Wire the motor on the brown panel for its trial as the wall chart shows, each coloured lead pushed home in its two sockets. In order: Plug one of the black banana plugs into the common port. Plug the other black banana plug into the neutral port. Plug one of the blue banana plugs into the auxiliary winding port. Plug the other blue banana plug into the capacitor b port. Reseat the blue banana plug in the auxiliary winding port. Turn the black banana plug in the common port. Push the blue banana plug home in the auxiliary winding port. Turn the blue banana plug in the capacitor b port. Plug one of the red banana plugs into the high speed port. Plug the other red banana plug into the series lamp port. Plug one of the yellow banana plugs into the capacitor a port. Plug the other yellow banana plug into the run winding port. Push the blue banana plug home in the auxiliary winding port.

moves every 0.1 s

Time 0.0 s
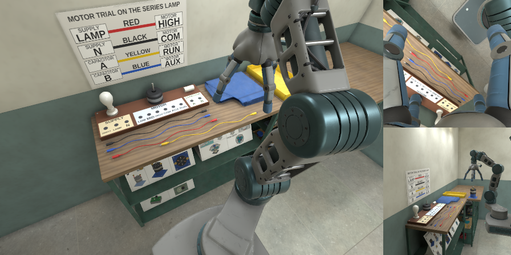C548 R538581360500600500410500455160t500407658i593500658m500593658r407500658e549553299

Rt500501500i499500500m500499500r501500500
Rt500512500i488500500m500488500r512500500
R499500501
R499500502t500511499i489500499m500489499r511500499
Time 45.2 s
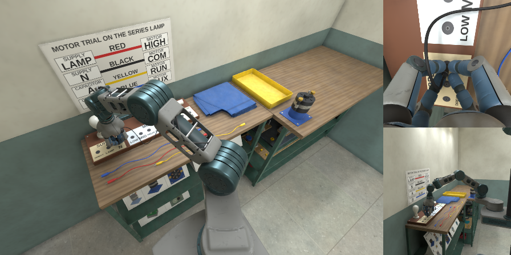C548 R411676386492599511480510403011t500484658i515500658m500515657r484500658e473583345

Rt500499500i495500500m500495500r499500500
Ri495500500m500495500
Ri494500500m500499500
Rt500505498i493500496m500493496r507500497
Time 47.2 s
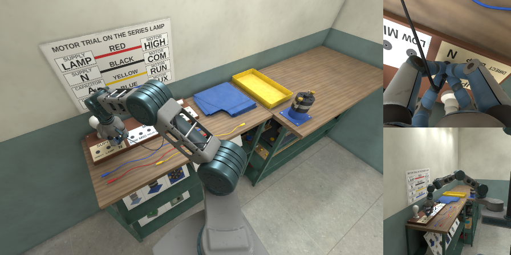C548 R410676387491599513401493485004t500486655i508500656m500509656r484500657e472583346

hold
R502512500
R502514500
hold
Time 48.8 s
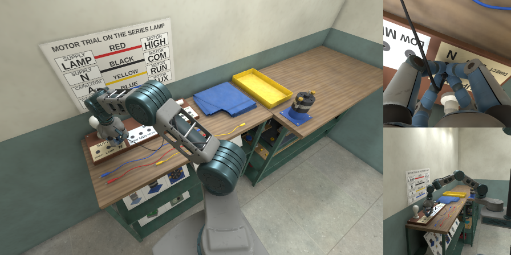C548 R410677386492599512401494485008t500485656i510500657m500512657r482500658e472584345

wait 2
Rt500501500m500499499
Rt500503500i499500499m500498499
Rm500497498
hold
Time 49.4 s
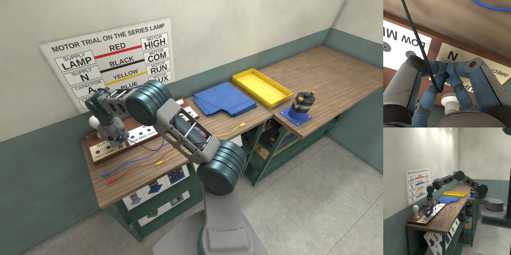C548 R410678386492599512401494485008t500486656i511500656m500514657r482500657e472584345

Ri498500499m500496498
R501499500t500496499i504500499m500501498r496500499
R502490498t500493501i511500500m500506499r496500500
R502478496500501500500t500493501m500508499r497500500
R502464493t500495502i507500502m500507500
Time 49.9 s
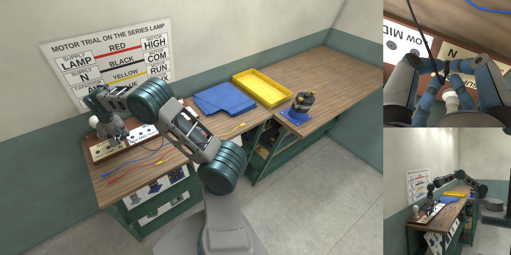C548 R411672385492599512401494486021t500480656i520500656m500520656r478500657e474581344

R501457488500498500500i503500501m500504501
R499455478500489499500m500501501
R496457467500480498500
R491470455500471498500
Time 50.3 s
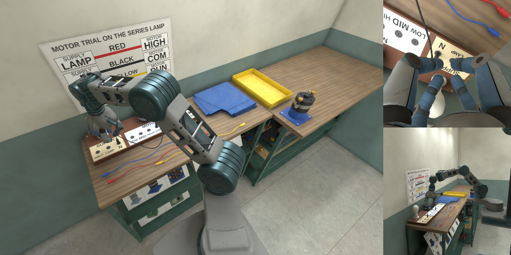C548 R410653375491599511406495466025t500478657i522500657m500522657r478500657e479572338

R488486447499466498500
R486503445499463498500e499499484
R486516449498462498500
R489527460497463499500
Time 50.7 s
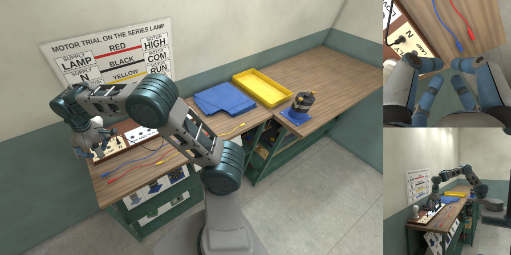C548 R405656352490599504437497422025t500478657i522500657m500522657r478500657e479570331

R492533471496464500500
R495531484496467501500
R498525493496472501500
R499514499497483501500
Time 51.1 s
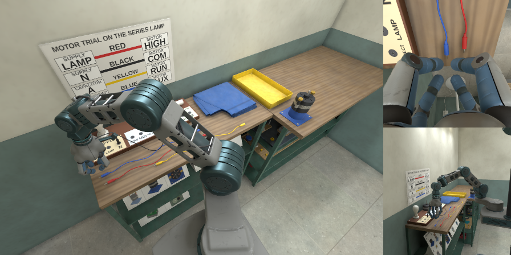C548 R403668346490599494477492403025t500478657i522500657m500522657r478500657e475575332

R500505500
hold
hold
hold
hold
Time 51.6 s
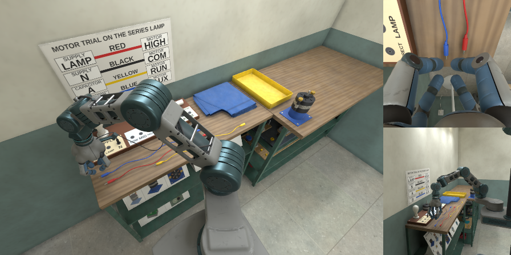C548 R403668346489599493479491403025t500478657i522500657m500522657r478500657e474575333

hold
hold
R501508502
R503516503
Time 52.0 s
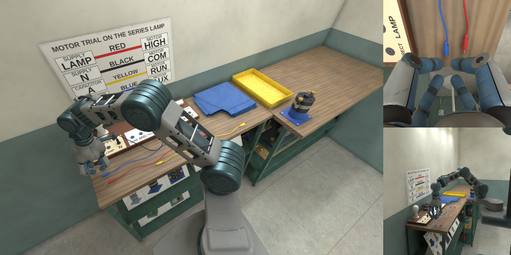C548 R403669346489599494479491403025t500478657i522500657m500522657r478500657e474576334

R504522504499500499500
R505523504
R505524504500500500500
R504521504
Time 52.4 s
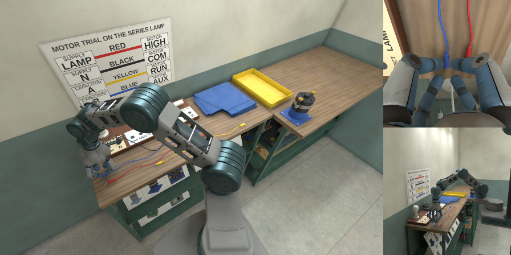C548 R405679348490599493478491403025t500478657i522500657m500522657r478500657e472579335

R502517502
R501513501
R500509500
R500505500
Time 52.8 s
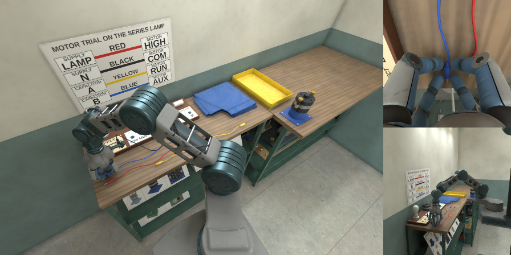C548 R406685348490599493478491403025t500478657i522500657m500522657r478500657e471582336

hold
hold
hold
Rt500505500i496500500m500496500r504500500
hold
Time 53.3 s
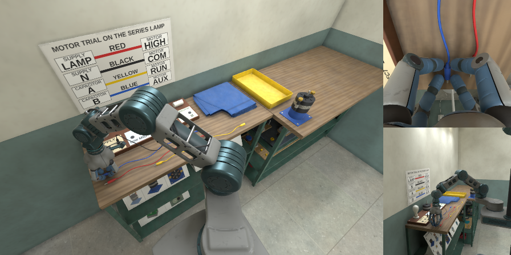C548 R406686348490599493478491403021t500481658i520500657m500521657r480500657e471582336

Rt500505500i496500500m500496500r504500500
Rt500505500i496500500m500496500r504500500
Rt500505500i496500500m500496500r504500500
Rt500505500i496500500m500496500r504500500
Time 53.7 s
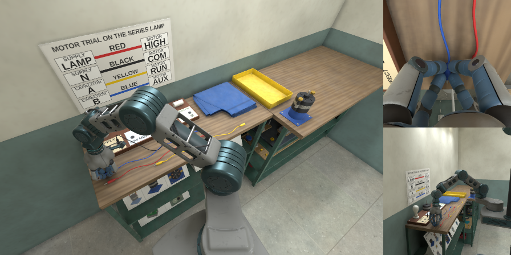C548 R406686348490599493478491403011t500486658i516500657m500516657r484500657e471582336

Rt500501500i496500500m500495500r505500500
Ri501500500m500501500r505500500
Rt500502499i499500499m500499499r501500499
Rt500506497i493500496m500493496r505500496
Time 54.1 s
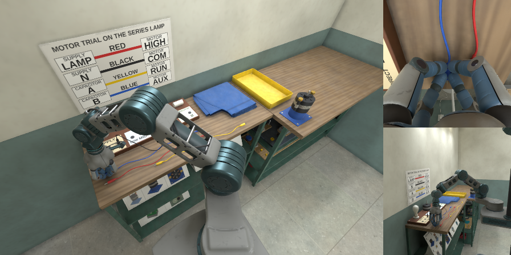C548 R406685348490599493478491403009t500488658i515500657m500515657r487500657e471582336

Rt500507497i491500496m500491496r507500496
hold
Ri493500497m500492496r508500496
R500501499t500506497i493500496m500490495r509500495
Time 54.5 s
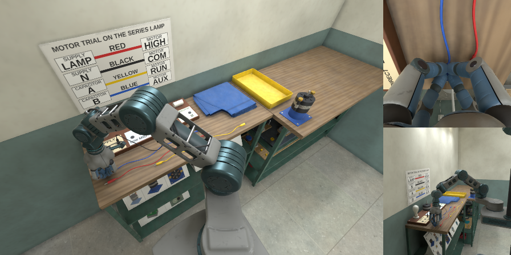C548 R406685348490599493478491403005t500490657i511500656m500514657r487500657e471582336

R500502499i492500496m500489495r510500495
Rt500506497i491500496
Rt500507496i490500495m500487494r512500494
Rt500508496i489500494m500486493r513500493
Ri488500493m500486492r514500492
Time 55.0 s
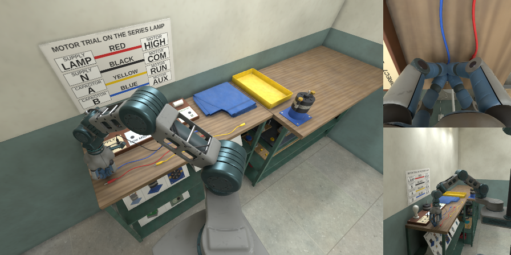C548 R406686348490599493478491403004t500491656i511500656m500514657r487500657e471582336

Rt500508496
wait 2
R500498500t500511493i483500489m500480488r519500488
R501493501500502500500t500512493i482500489m500479488r520500488
R503487503499511499500t500513493i482500489m500478487r522500487
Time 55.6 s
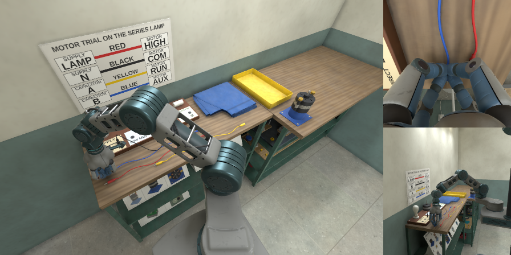C548 R406684348490599493477491403003t500492656i509500655m500514657r487500657e471581336

R506484504498523498500t500513493i481500488m500477486r523500486
R509484506496536497500t500513492i480500487m500476485r524500485e512491501
R511485508495547497500e514491502
R514486510494552497500
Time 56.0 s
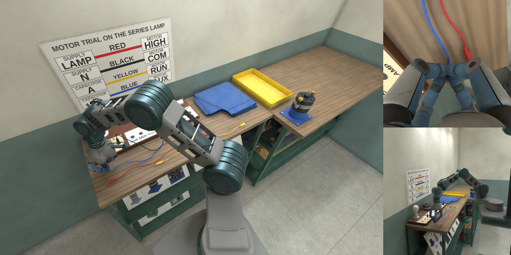C548 R409678351489599493434488426003t500492656i509500655m500514657r487500657e476577336

R515488510494553496500
R515489511494553496500
R515490511495553496500
R516491511495553496500
